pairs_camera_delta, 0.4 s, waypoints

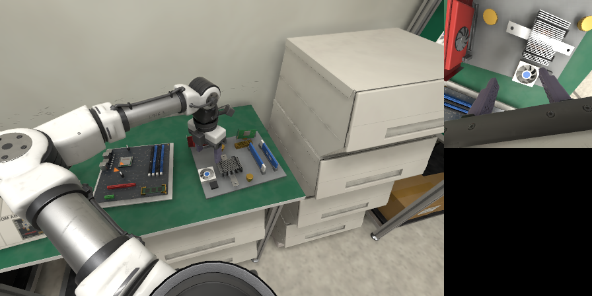R -44 17 678, 0 68 73, 77 46 -43, 68. Base. Camera 597, 0 -69 -72

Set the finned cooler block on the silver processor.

position x=+65 y=+9 z=+2 rotation rx=+0.0 ry=+21.0 rz=+22.3
